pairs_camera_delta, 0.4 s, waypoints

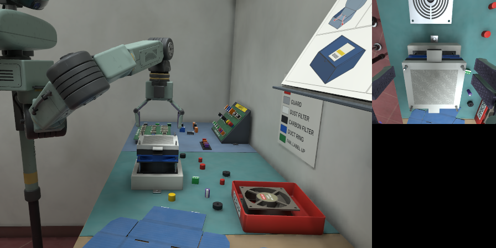R -88 9 938, -4 98 20, 100 2 8, 120. Base. Camera 366, 3 -98 -21

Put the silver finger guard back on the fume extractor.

position x=-8 y=-16 z=+50 rotation rx=+0.2 ry=+0.0 rz=-0.1 grip=-41 | base forward=+0 left=+0 turn_left=+0.0
